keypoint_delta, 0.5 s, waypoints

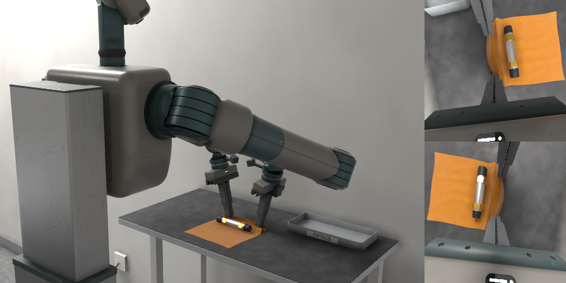R 165 654 1648, -18 97 17, 66 -1 75, 2. L 62 655 1740, 19 97 -15, -67 1 -75, 2. Base. Camera 677, 0 22 98, 100 0 0

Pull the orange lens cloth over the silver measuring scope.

R443465436539497544533489537 L443466437539498543532490535 B500500500
